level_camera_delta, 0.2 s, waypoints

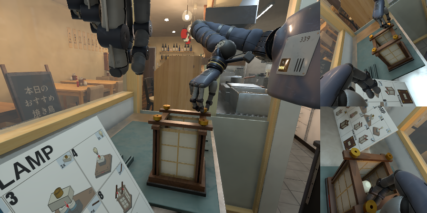R 153 142 558, 0 100 0, -84 0 -55, 18, tips 15 29 124, 24 62 125, 6 62 125, -10 41 59, -21 41 53. L -31 -4 153, 0 100 0, -5 0 -100, 20, tips 15 -29 124, 24 -65 125, 6 -64 125, -10 -40 66, -21 -39 60. Base. Camera 380, 1 24 97, 100 -2 0

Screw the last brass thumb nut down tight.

R499500499500547500485t501511497i499495499m500494498r500501498l500501498 L500500499500500500501t500500500i500500500m500500500r500500499l501500499 B500500500
